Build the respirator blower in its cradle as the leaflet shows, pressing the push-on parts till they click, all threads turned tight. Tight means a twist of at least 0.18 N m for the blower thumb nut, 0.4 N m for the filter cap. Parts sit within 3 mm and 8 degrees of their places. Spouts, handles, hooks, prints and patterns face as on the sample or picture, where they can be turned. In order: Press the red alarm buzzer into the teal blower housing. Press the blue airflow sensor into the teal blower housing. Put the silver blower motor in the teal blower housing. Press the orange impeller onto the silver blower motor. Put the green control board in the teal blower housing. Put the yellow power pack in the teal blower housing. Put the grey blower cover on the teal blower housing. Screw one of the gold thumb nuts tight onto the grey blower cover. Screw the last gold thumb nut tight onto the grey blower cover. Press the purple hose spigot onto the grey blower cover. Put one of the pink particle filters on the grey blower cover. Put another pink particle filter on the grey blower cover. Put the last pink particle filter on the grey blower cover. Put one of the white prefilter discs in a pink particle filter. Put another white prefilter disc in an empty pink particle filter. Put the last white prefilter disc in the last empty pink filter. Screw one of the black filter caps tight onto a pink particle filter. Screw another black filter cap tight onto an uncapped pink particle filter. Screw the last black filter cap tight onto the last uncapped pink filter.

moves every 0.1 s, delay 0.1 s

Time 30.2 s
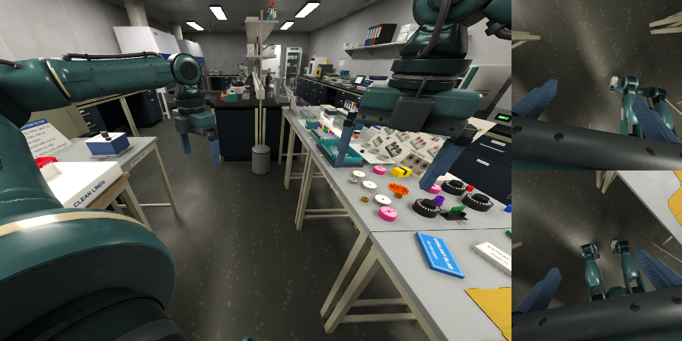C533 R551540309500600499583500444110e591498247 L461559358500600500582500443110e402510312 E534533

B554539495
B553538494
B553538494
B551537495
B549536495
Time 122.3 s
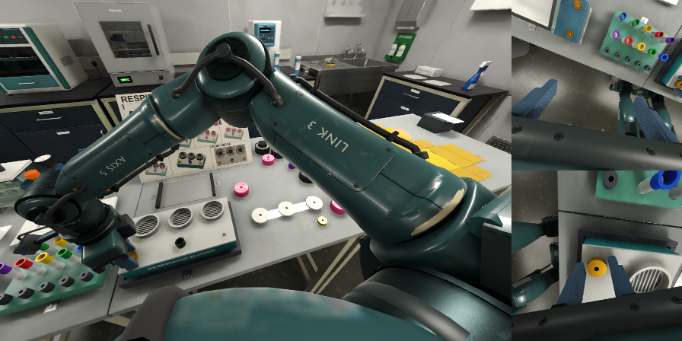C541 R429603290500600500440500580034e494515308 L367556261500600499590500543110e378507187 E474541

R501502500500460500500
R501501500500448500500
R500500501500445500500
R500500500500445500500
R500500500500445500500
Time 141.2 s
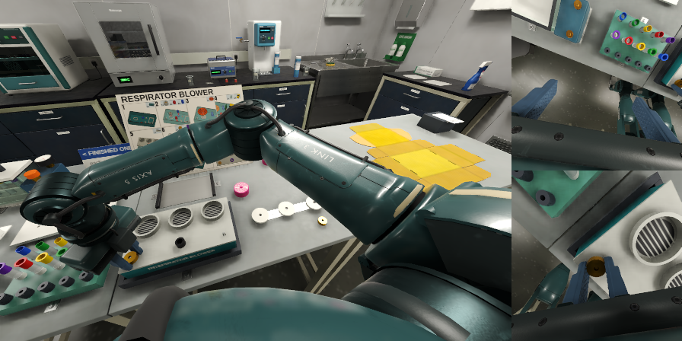C541 R429603290500600500537500593024e498535317 L367556261500600499590500543110e378507187 E474541

R500500501500556500500
R500500501500555501500
R500500502500556501500
R500500502500556500500
R501500502499556500500
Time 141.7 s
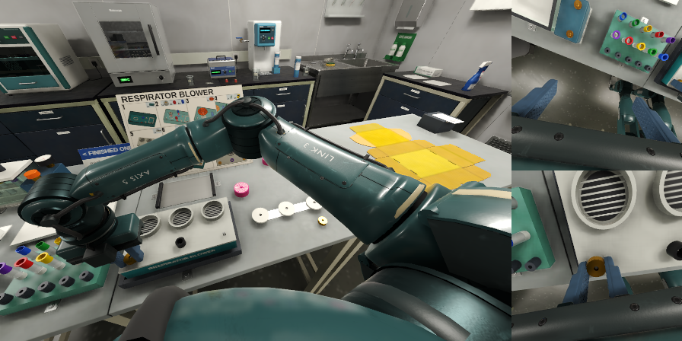C541 R429603290500600500599500515024e498534317 L367556261500600499590500543110e378507187 E474541

R501500502500556501500
R502500502500556500500e502491500
R502500502500556500500
R503500502500556500500
R503500502500556500500
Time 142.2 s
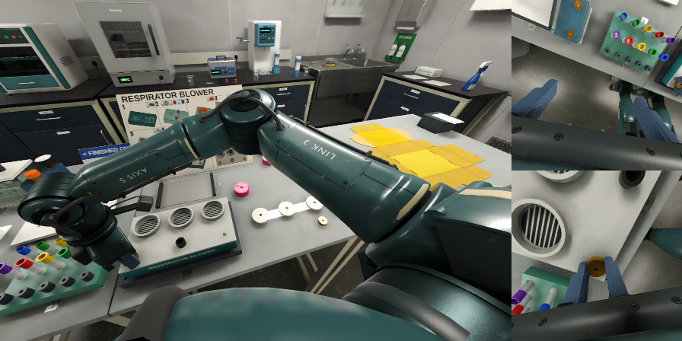C541 R429604290500600500564500423024e497530316 L367556261500600499590500543110e379507187 E474541

R503500502500556500500
R504500501500556500500
R504499501500556500500
R504499501499556499500
R504500501499555499500
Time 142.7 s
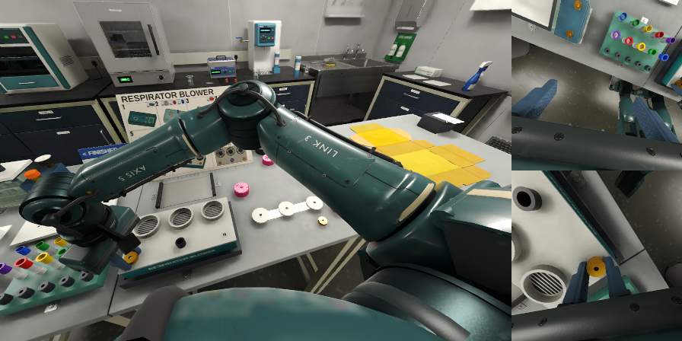C541 R429603290499600500466500406024e497527315 L367556261500600499590500543110e379507187 E474541

R503500500499555499500
R503500500499556499500
R503499500499557500500
R503499500499556500500e499488496
R502500500499556500500
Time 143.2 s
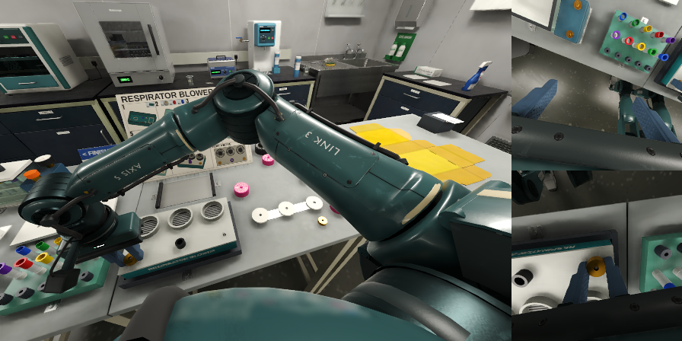C541 R429604290500600501402500481024e496523313 L367556261500600499590500543110e378507187 E474541

R502499500499556500500
R501499500499556501500
R501499500499556501500
R500499500499552501500
R500499500499532501500
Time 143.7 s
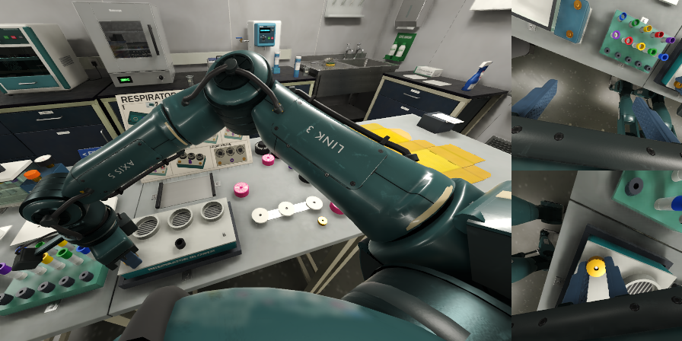C541 R430604290500600500426500567024e495519311 L367556261500600499590500543110e378507187 E474541

R500499500499512501500
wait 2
R500499499500500500500
hold
R500499499500500500510
hold
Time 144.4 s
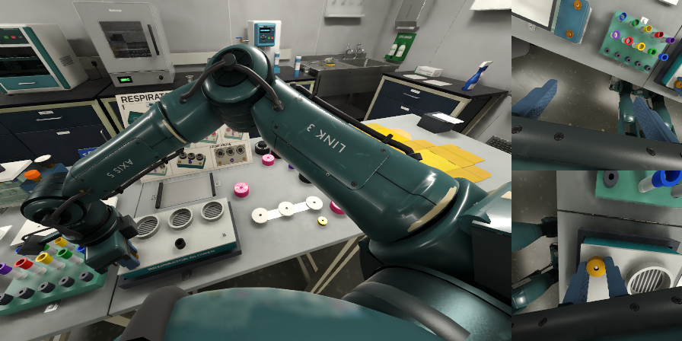C541 R430604290500600500440500580027e495517310 L367556261500600499590500543110e378507187 E474541

hold
hold
R500501500500488500500
R500500500500467500500
R500500501500453500500
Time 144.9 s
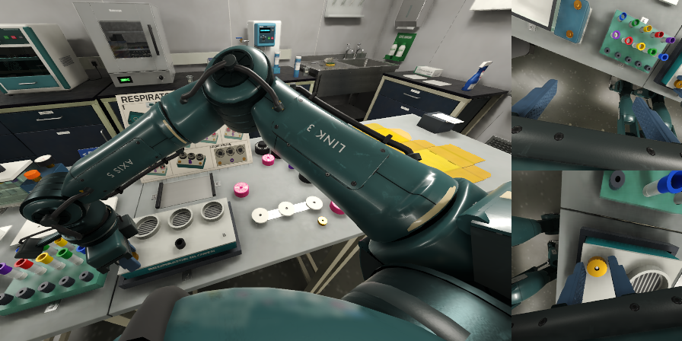C541 R429604290500600500430500571034e495518310 L367556261500600499590500543110e378507187 E474541

R500500501501448500500
R500500500501459500500
R500501500500480500500
R500500500500495500500
hold
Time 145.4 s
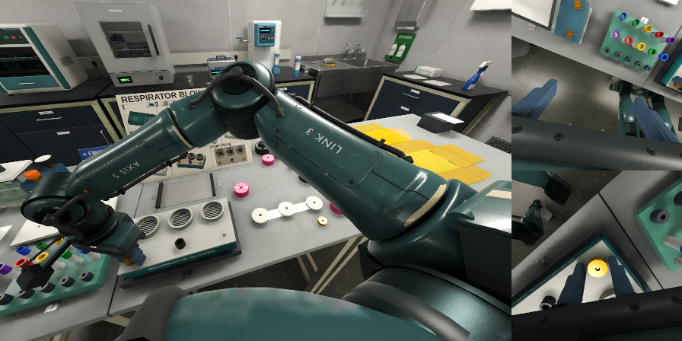C541 R429604290500600500401500514034e496522313 L367556261500600499590500543110e378507187 E474541

R500500500500500500482
hold
hold
hold
hold
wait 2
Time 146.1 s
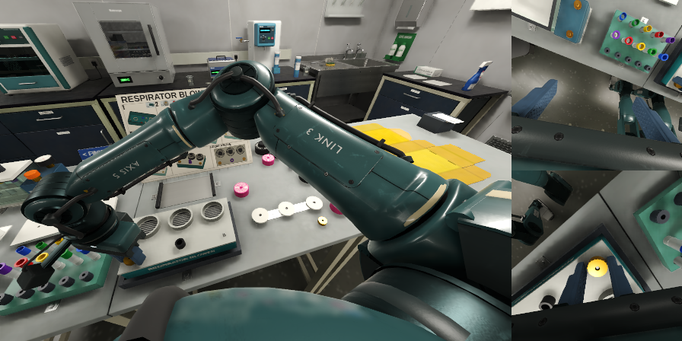C541 R429604290500600500401500514024e496522313 L367556261500600499590500543110e378507187 E474541

hold
hold
hold
R501500500500521500500
R501500500500538500500
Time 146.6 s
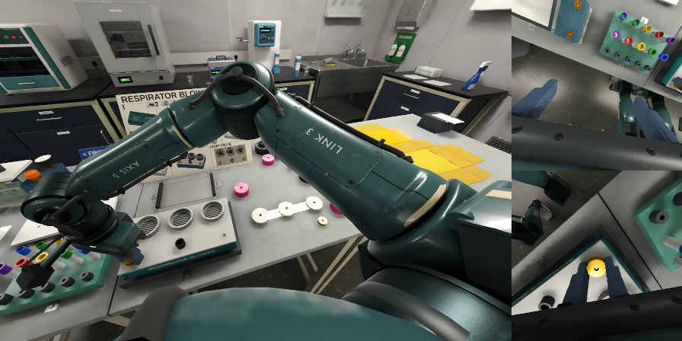C541 R429604290500600500401500517024e496521312 L367556261500600499590500543110e378507187 E474541

R501500500500529500500
R501500500500512500500
hold
hold
hold
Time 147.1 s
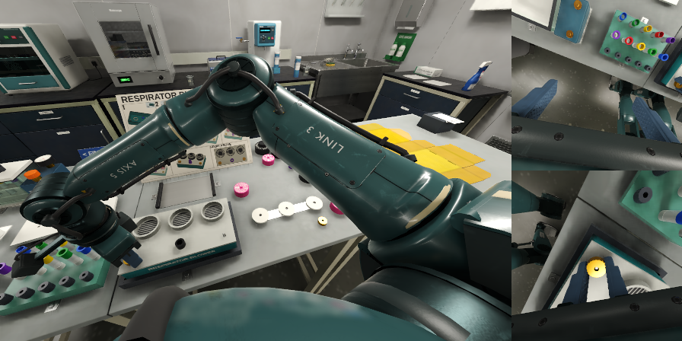C541 R429604290500600500412500548024e496520312 L367556261500600499590500543110e378507187 E474541

hold
hold
hold
R501500500500502500510
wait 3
R500498500500499500500
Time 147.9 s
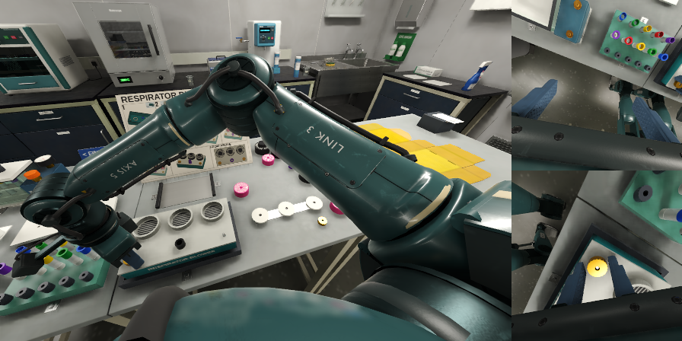C541 R430604290500600500413500549034e496520312 L367556261500600499590500543110e378507187 E474541

R501490501500496500500
R503480501500491500500
R515477504500481499500
R528480508500472499507
R541488512500469500500
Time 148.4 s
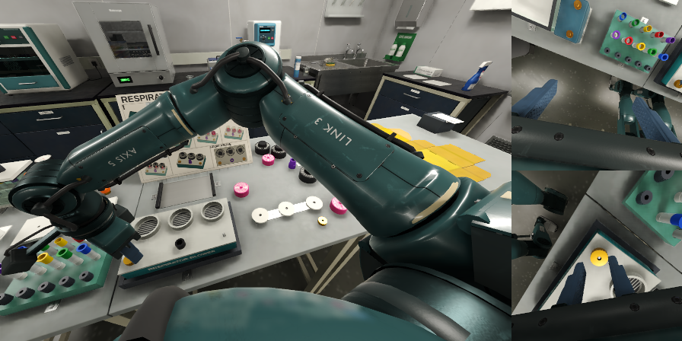C541 R432597291500600500406500535034e499516314 L367556261500600499590500543110e378507187 E474541

R549496514500468500500
R553499515500468500500
R554500515500468499500
R554501515500468499500
R554501515500468499500
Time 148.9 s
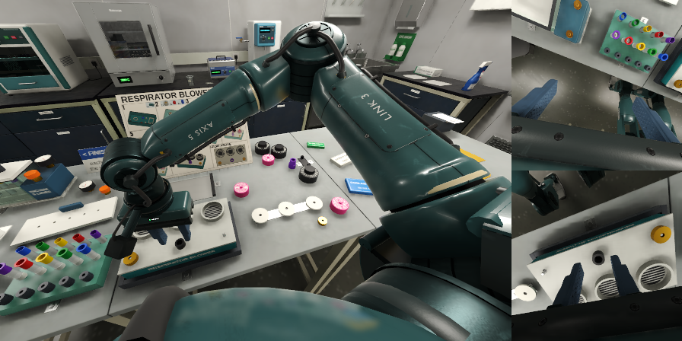C541 R458593298499600500403499477041e523512326 L367556261500600500590500543110e378507187 E474541

R554501515500468499500e554500510
R554500515501467499500e556500506
R553500516501467500500e559503502
R553500515500468499500
R554500515500468499500
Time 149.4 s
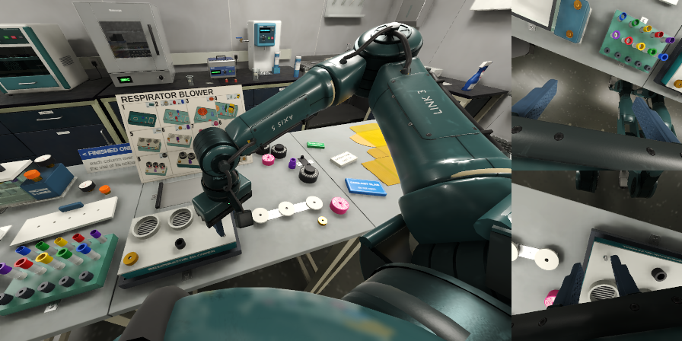C541 R487593306499600500433500425041e553513331 L367556261500600500590500543110e378507187 E474541

R553500516500468499500
R554501516500468499500
R554500516501468499500
R554500515501467499500e562520466
R554500515500467499500
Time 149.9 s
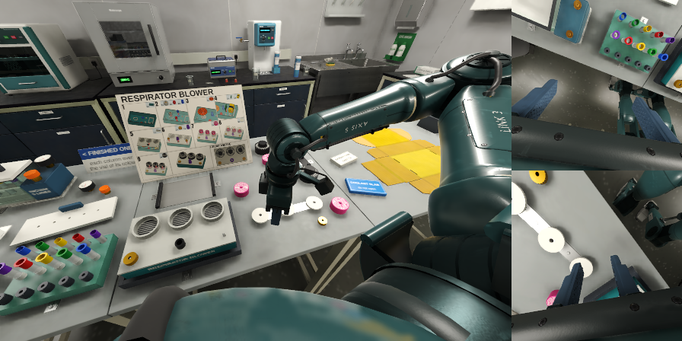C541 R516593314500600500487500401041e589521322 L367556261500600500590500543110e378507187 E474541

R553501515500468499500
R551503515500468499500
R546510514500469499500
R539518512500471499500
R529530509501481499500
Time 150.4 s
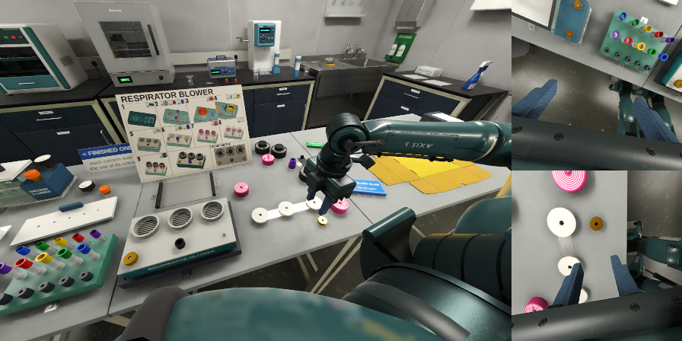C541 R545596322499600500550500413041e617540295 L367556261500600500590500543110e378507187 E474541

R520537507
R511531504500499499500
R504519502
R501509500
R500503500
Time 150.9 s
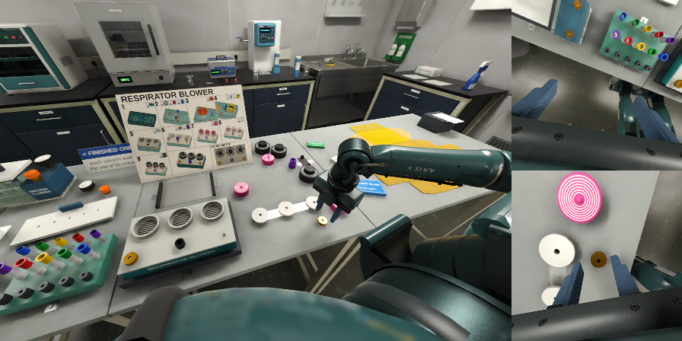C541 R552610324500600500560500420041e619543292 L367556261500600499590500543110e378507187 E474541

hold
hold
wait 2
R499509497
R498517495
R499518496
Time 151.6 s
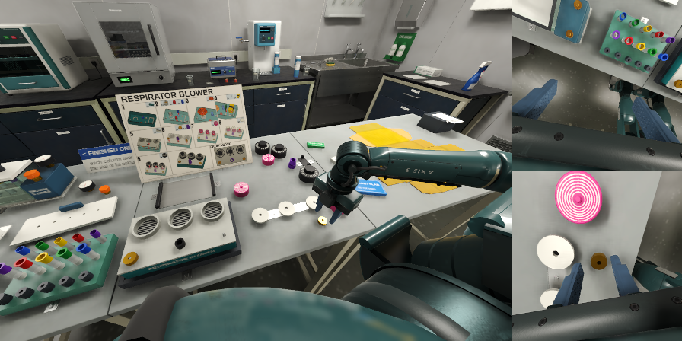C541 R552614323500600500559500419041e618543293 L367556261500600499590500543110e378507187 E474541

R500514499500500500476
R500508500
hold
hold
R499498499500499500500
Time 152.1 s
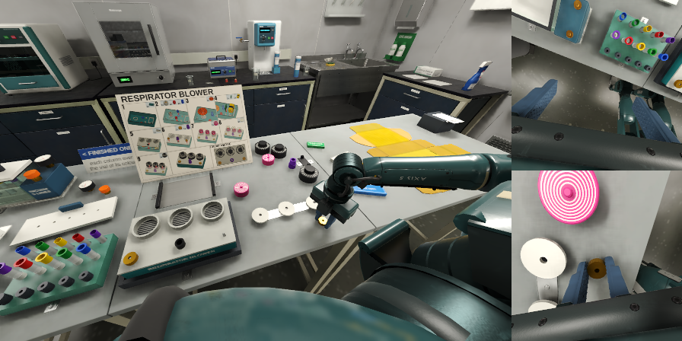C541 R552618323500600500559500419025e618542294 L367556261500600499590500543110e378507187 E474541

R497490499500497500500
R492480498500493500490
R479478495500483500500
R465480492500473500500
R456482490500469500500e471485543
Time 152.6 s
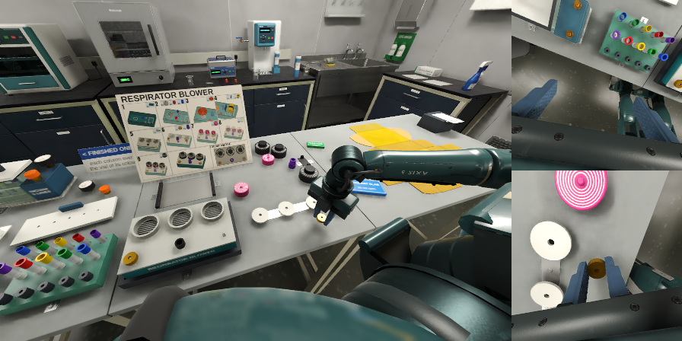C541 R547612322500600500569500428025e616541297 L367556261500600499590500543110e378507187 E474541

R452482488500468500500
R451483487500468500500
R451482488500468501500
R451482489500468501500
R451482489500469500500
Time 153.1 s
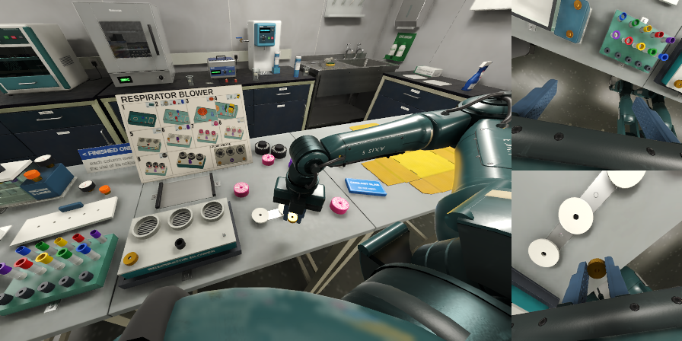C541 R523602315500600500598500480025e596532320 L367556261500600499590500543110e378507187 E474541

R451482488500469500500e446481525
R451482488500468500500e446481519
R451482488500468501500e446485513
R452483488499469500500e448488509
R458486490500471500500
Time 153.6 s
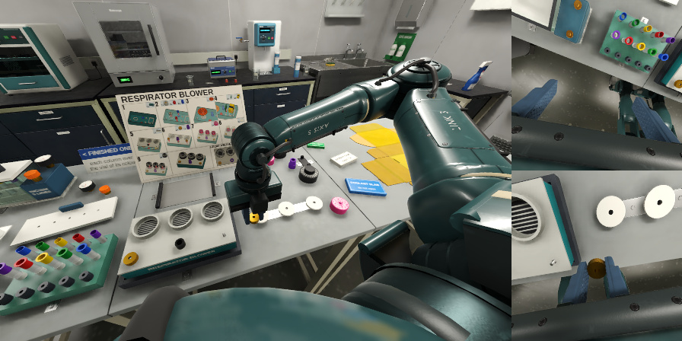C541 R496593309500600500592500538025e566523332 L367556261500600499590500543110e378507187 E474541

R466490492500474501500
R478497494500481501500
R487503497500488500500
R494505499
R499504500
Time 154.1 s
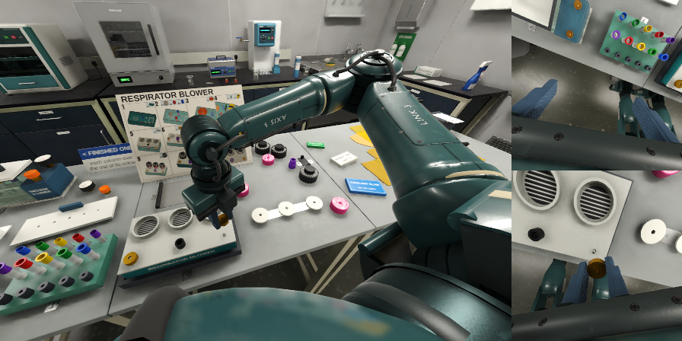C541 R480589306501600500568500573025e548521334 L367556261500600499590500543110e378507187 E474541

R501502501500500501500
hold
R500500500
hold
R500502499
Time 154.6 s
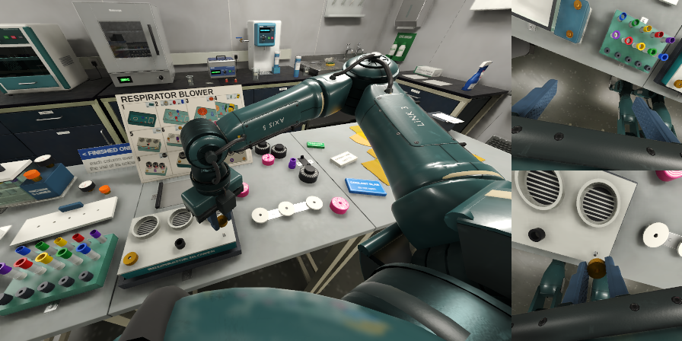C541 R480590306500600500568500573025e548522334 L367556261500600499590500543110e378507187 E474541

R500509498
R499517496
R499519497
R499517499
R500512500
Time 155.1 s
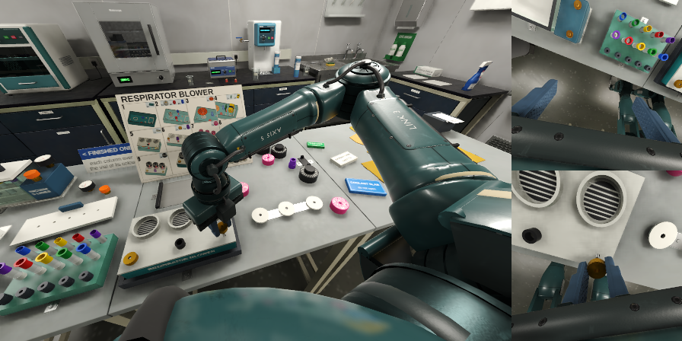C541 R480597304500600500568500573025e546526335 L367556261500600499590500543110e378507187 E474541

R500508500
R500506500
R500506500
R500507500
R500507500e498501500
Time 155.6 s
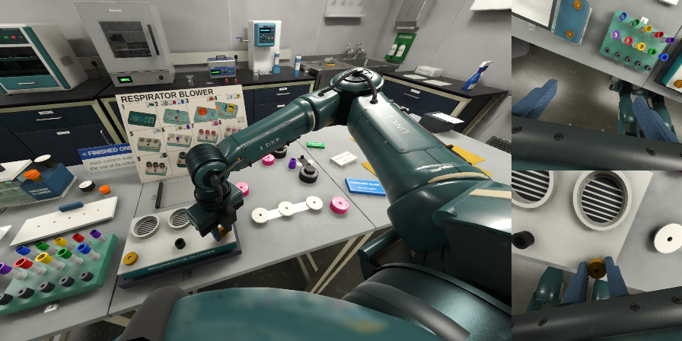C541 R479601305500600500568500573025e546528335 L367556261500600499590500543110e378507187 E474541

R500504500e497498499
Re500499500
hold
hold
R500502500500522500500
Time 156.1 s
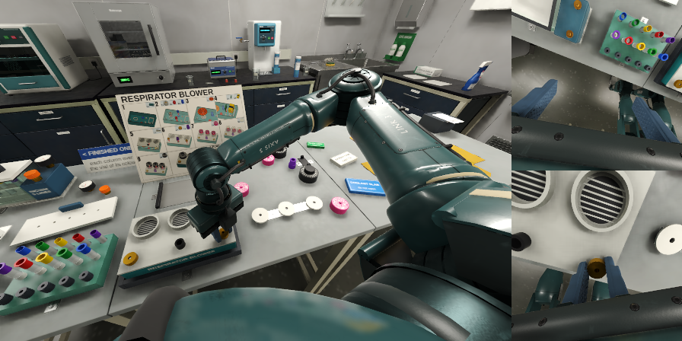C541 R479602305500600500568500573024e545528335 L367556261500600499590500543110e378507187 E474541

R500502500500545500500
R500502499499554500500
R500502499499554500500e500498500
R500502499499554500500
R500502499500555500500
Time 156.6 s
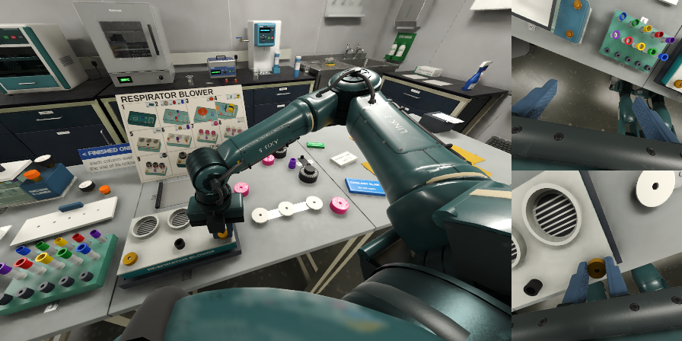C541 R479602305500600500600500501024e545527335 L367556261500600499590500543110e378507187 E474541

R500502499499555500500
R500502499499555501500e501499500
R500502500500555501500
R500502500500555500500
R499502500500555500500
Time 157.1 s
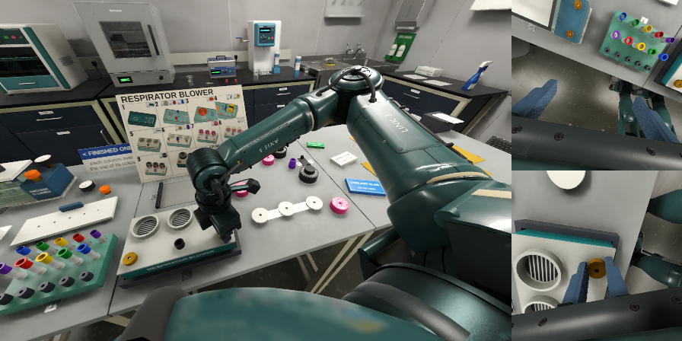C541 R480602305500600500545500411024e545527335 L367556261500600500590500543110e378507187 E474541

R499502500500555500500e499498500
R500502500500555501500
R500502501500554501500
R500502501499555500500e500499500
R500502501499555500500
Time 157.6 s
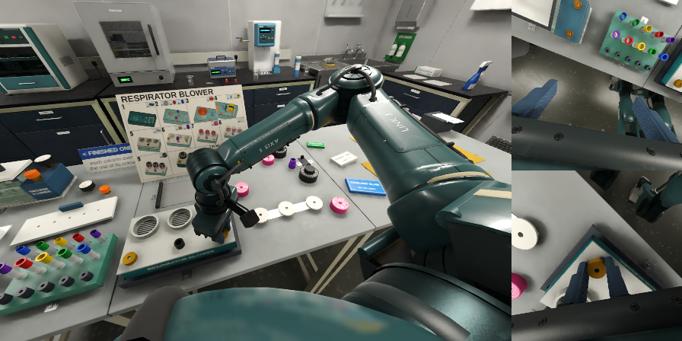C541 R479602304500600500449500414024e545526335 L367556261500600499590500543110e378507187 E474541

R500502501500555500500
R500502501500555500500
R500502501500555500500e498496499
R500502501500555500500
R500502501500555500500
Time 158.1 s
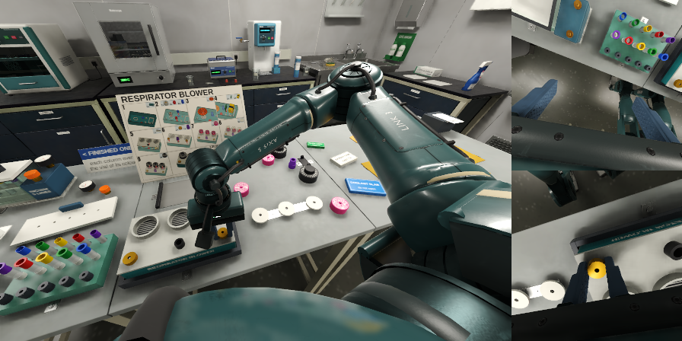C541 R479603304500600500401500487024e544525335 L367556261500600499590500543110e378507187 E474541

R501502501500555501500
R501502501500555501500
R501502500499552500500e498498499
R501502500499533500500
R501502500500512500500
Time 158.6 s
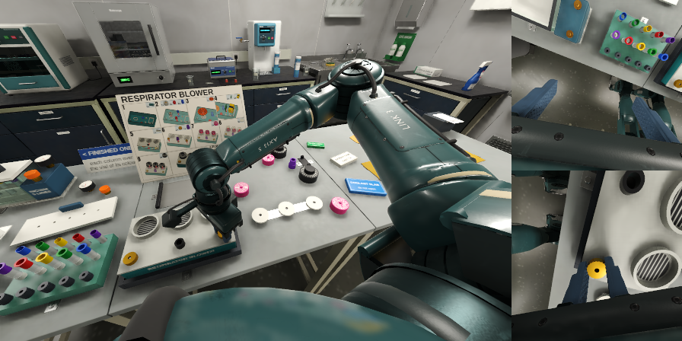C541 R479603305500600500432500573024e544524334 L367556261500600499590500543110e378507187 E474541

hold
hold
R500500500
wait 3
R500500500500500500510
R500500500500500500509
hold
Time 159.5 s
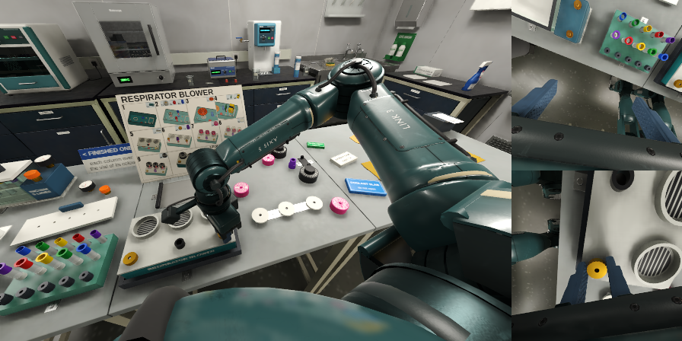C541 R479603305500600500435500576033e544524334 L367556261500600499590500543110e378507187 E474541

hold
R500500500500499500500
R500501500500483500500
R501502500500462500500
R501502500500450499500
R501501500501447499500
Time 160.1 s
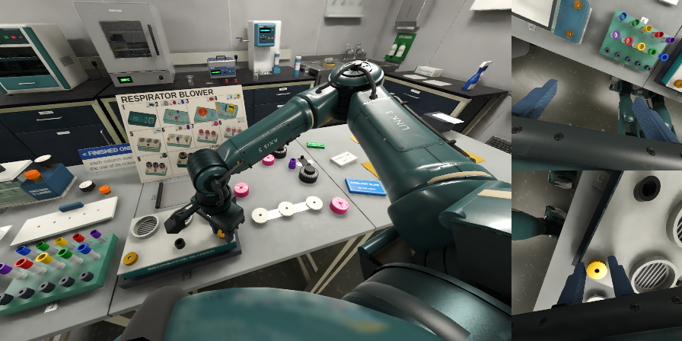C541 R480603305500600500408500539033e544525335 L367556261500600499590500543110e378507187 E474541

R500500500501447500500e500499500
R500499500500447500500
R500499500500448500500
R500500500500448500500
R500500500500447500500
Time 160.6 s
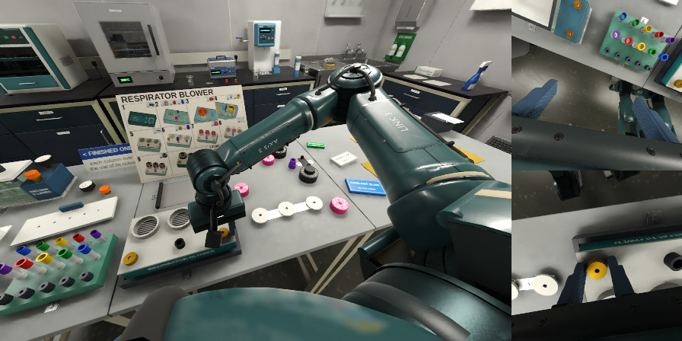C541 R480603304500600500416500445033e545526335 L367556261500600499590500543110e378507187 E474541

R500500500500447500500e501498500
R500500500500448500500
R500500500501448500500
R500500500501447500500
R500500500500447500500
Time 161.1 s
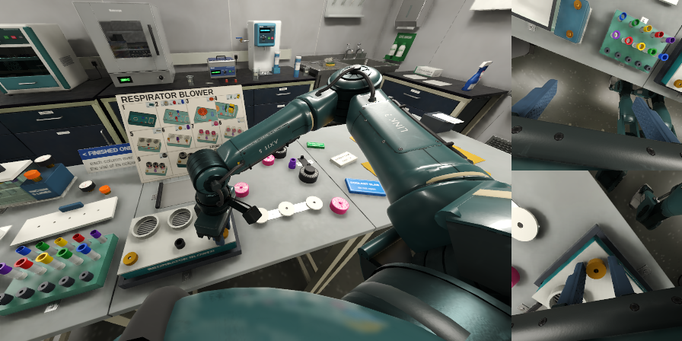C541 R480603304500600500489500401033e545526335 L367556261500600499590500543110e378507187 E474541

R500500500500447500500e501500500
R500500500500448500500
R500500500500447499500
R500500500500447499500
R500500500500447500500e500500500
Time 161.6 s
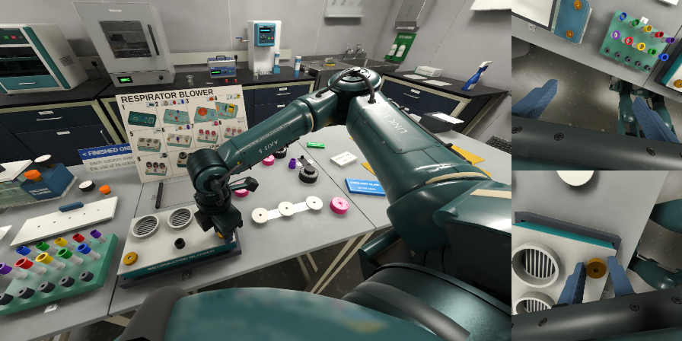C541 R480603304501600500582499443033e545528335 L367556261500600499590500543110e378507187 E474541

R500500500500447500500
R500500500501448500500
R500500500500448500500
R500500500500447500500e501499500
R500500500500447500500
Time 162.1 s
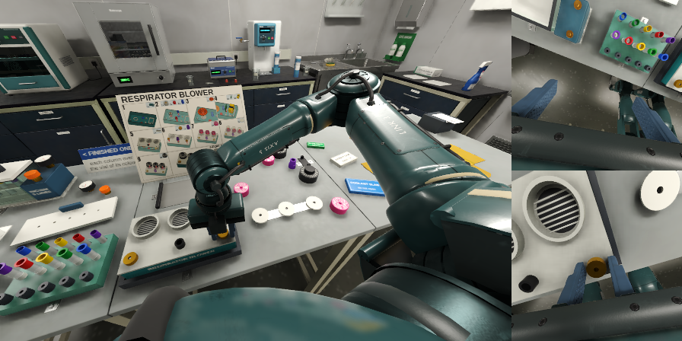C541 R480603305500600500593500537033e545528335 L367556261500600499590500543110e378507187 E474541

R500500500500447500500
R500500500500447500500
R500500500501448500500
R500500500501448500500e500498500
R500500500500447500500
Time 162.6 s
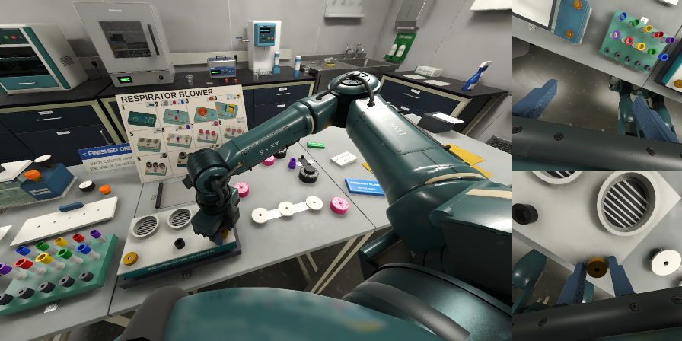C541 R480603304500600500531500595033e545529335 L367556261500600499590500543110e378507187 E474541

R500500500500448499500
R500500500501465500500
R500500500500486500500
R500500500500497500500
R500500500500500500483
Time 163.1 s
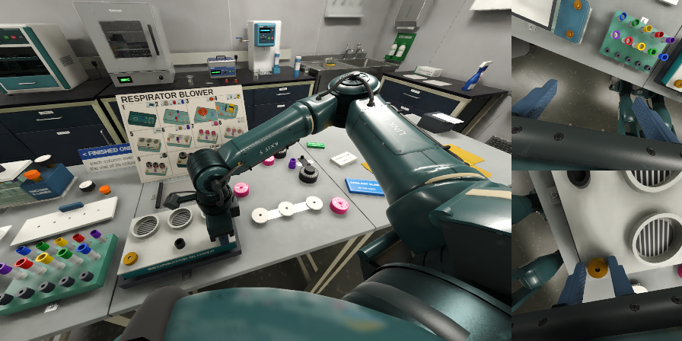C541 R480603305500600500471500596033e545529335 L367556261500600499590500543110e378507187 E474541

R500500500
hold
hold
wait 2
R500500500500522500500
R500500500500544500500e500497500
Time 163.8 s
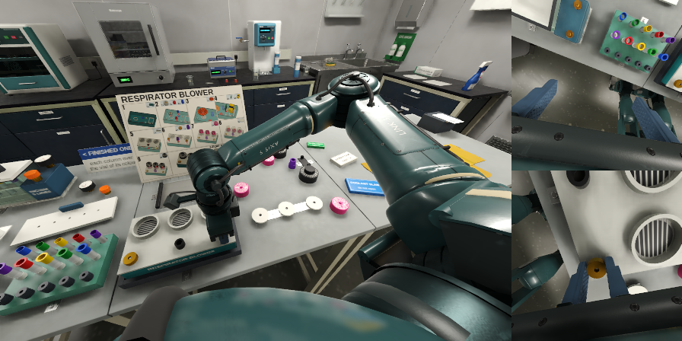C541 R480603304500600500474500597025e545529335 L367556261500600499590500543110e378507187 E474541

R500500500500552500500
R500500500500552500500
R500500500500553500500e500498500
R500500500500553500500
R500500500499552500500
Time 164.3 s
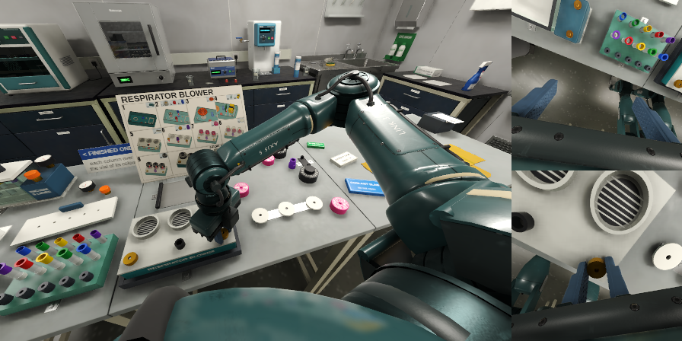C541 R480603304500600500565500576025e545528335 L367556261500600499590500543110e378507187 E474541

R500500500499553501500
R500500500500553501500e499497499
R500500500500553501500
R500500500500553501500
R500500500500552501500
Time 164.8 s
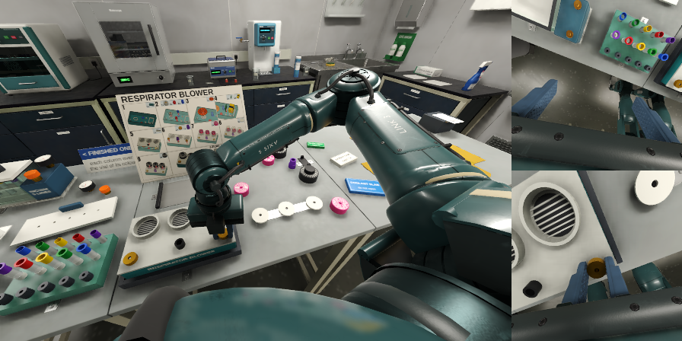C541 R480603304500600500599500489025e545528335 L367556261500600499590500543110e378507187 E474541

R500500500500552501500e501498500
R500500500500553501500
R500500500500553501500
R500500500500553501500e502496500
R500500500500553501500
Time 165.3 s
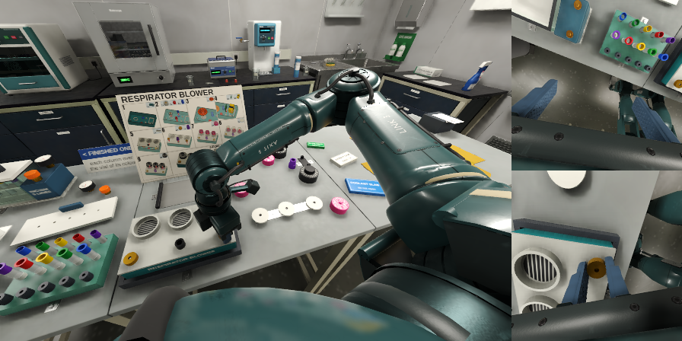C541 R480603304501600500546500411025e545527335 L367556261500600499590500543110e378507187 E474541

R500500500500552501500
R500500500500552500500
R500500500500553500500
R500500500500553500500e498496499
R500500500500553500500
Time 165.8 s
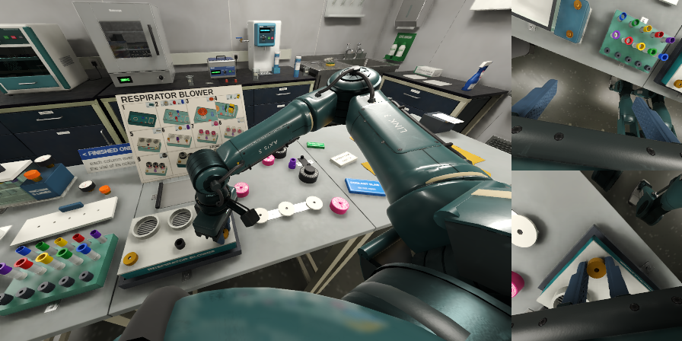C541 R480603304500600500453500412025e544526335 L367556261500600499590500543110e378507187 E474541

R500500500500553500500
R500500500500553501500
R500500500500553501500e499498499
R500500500499552501500
R499500500499552501500
